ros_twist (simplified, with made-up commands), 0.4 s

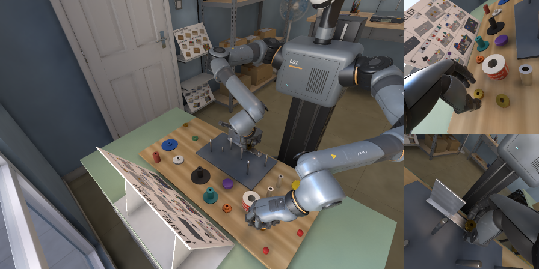R 453 -56 44, 0 0 -100, -100 -7 0, 31, tips 17 23 124, 26 71 125, 6 71 125, -13 40 65. L 710 179 56, 0 0 -100, -61 79 0, 38, tips 17 -20 124, 26 -74 125, 6 -75 125, -13 -40 67. Base. Camera 1032 287 662, -52 -57 -64, -70 71 -6

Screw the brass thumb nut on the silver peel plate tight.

right_twist: {linear: {x: -0.001, y: 0.003, z: 0.001}, angular: {x: 0.00, y: 0.01, z: 1.86}}
right_gripper: {position: 0.021}
right_thumb: {thumb_x: 0.000, thumb_y: 0.013, thumb_z: 0.000}
right_index: {index_x: 0.000, index_y: -0.013, index_z: 0.001}
right_middle: {middle_x: 0.000, middle_y: -0.011, middle_z: 0.000}
right_ring: {ring_x: 0.000, ring_y: 0.000, ring_z: 0.003}
left_twist: {linear: {x: 0.000, y: 0.000, z: 0.000}, angular: {x: 0.00, y: 0.00, z: 0.00}}
left_gripper: {position: 0.038}
left_thumb: {thumb_x: 0.000, thumb_y: 0.000, thumb_z: 0.000}
left_index: {index_x: 0.000, index_y: 0.000, index_z: 0.000}
left_middle: {middle_x: 0.000, middle_y: 0.000, middle_z: 0.000}
left_ring: {ring_x: 0.000, ring_y: 0.000, ring_z: 0.000}
cmd_vel: {linear: {x: 0.000, y: 0.000}, angular: {z: 0.000}}
